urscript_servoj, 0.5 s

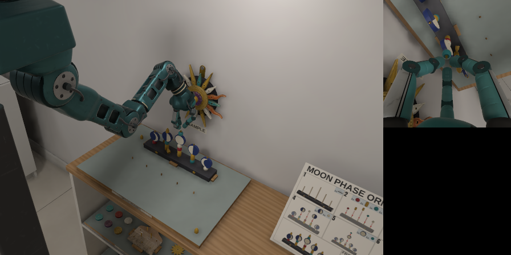R joints -3 38 75 -36 -93 -120, 612 -36 210, 3 1 -100, -43 90 -1, 10, tips 0 -14 152, 12 7 152, -12 7 152. Torso joints 803. Base. Camera -302 -552 952, 72 37 -58, 50 -86 8
servoj([-0.0527, 0.6674, 1.3035, -0.6282, -1.6147, -2.1010])
rq_move(237)
set_thumb([0.000, -0.014, 0.152])
set_index([0.012, 0.007, 0.152])
set_middle([-0.012, 0.007, 0.152])
set_torso([0.803])
set_base([0.000, 0.000, 0.0000])

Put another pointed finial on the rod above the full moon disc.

servoj([-0.0701, 0.5390, 1.4824, -0.6730, -1.8037, -1.5312])
rq_move(212)
set_thumb([0.000, -0.020, 0.152])
set_index([0.018, 0.010, 0.153])
set_middle([-0.018, 0.010, 0.152])
set_base([0.000, 0.000, -0.0003])
